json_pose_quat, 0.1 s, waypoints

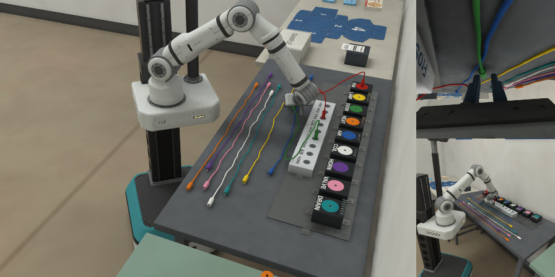R 226 512 25, -72 16 -67, -19 -98 -2, 19. Base. Camera 1651 -252 994, -78 21 -59, 26 96 0
{"arm": {"position": [0.226, 0.512, 0.025], "rotation": [0.049, -0.911, 0.083, 0.401], "gripper": 0.019}, "base": [0.000, 0.000, 0.000]}

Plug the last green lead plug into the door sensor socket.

{"arm": {"position": [0.224, 0.507, 0.017], "rotation": [0.036, -0.913, 0.088, 0.397], "gripper": 0.018}}
